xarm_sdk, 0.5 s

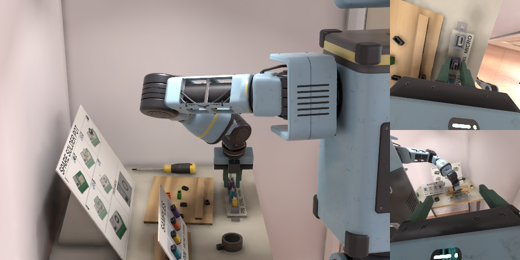R 278 -126 351, 20 97 -10, 98 -19 6, 110. L 385 298 44, 26 -4 -96, -15 -99 0, 24. Base. Camera -1276 701 955, 90 -16 -40, -17 -99 1
right.set_servo_cartesian([277.9, -125.8, 350.7, 148.2, -83.0, 110.5])
right.set_gripper_position(850)
left.set_servo_cartesian([384.6, 297.5, 44.1, 179.9, -15.4, -8.6])
left.set_gripper_position(187)
base.move(0.0, 0.0, 0.0)

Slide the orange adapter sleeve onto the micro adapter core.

right.set_servo_cartesian([277.8, -125.8, 351.1, 147.8, -83.0, 111.0])
left.set_servo_cartesian([384.7, 301.4, 69.2, 179.8, -15.3, -8.6])
base.move(0.0, -0.1, 0.0)
